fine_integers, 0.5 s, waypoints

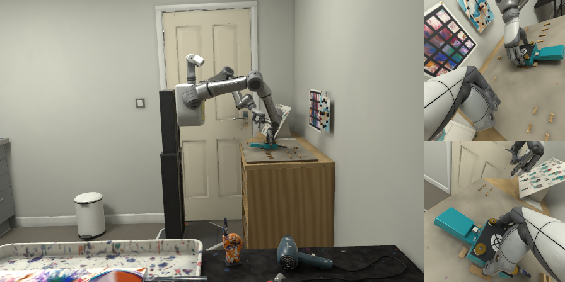R 580 1 936, -12 -8 -99, -3 100 -8, 86, tips 10 1 134, 26 104 137, 8 103 136, -10 103 132. L 528 246 1024, 0 0 -100, -84 55 0, 0, tips 23 -48 87, 19 -51 134, 7 -47 80, -11 -43 71. Base. Camera 340 -2500 1437, -6 98 -18, 100 6 -4
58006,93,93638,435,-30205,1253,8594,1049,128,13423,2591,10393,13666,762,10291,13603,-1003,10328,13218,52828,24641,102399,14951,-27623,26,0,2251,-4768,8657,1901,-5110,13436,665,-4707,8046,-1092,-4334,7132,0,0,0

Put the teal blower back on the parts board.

57886,-50,93130,426,-30818,356,7134,851,5744,12426,2431,8300,13874,709,8206,13407,-998,9345,13292,52859,24659,102370,14951,-27618,28,0,2298,-4811,8628,1875,-5178,13449,653,-4706,8051,-1093,-4329,7188,-6,26,4
